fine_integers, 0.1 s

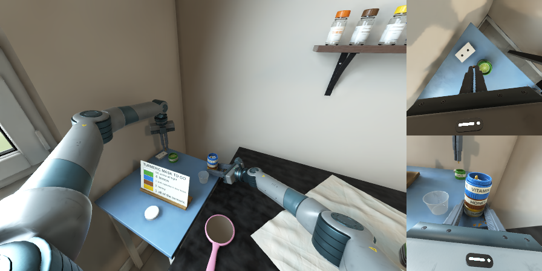R 735 313 18, 20 92 -34, 98 -21 0, 57. L 684 605 88, 0 0 -100, 75 -66 0, 7. Base. Camera 135 47 618, 76 41 -51, 48 -88 0
73492,31292,1770,-16457,-13263,-11506,5664,68446,60480,8816,-28601,-12951,14,656,0,0,0

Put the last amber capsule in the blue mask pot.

73492,31284,1717,-16490,-13261,-11477,4615,69726,54491,10454,-30387,-7922,29,744,-14,4,0
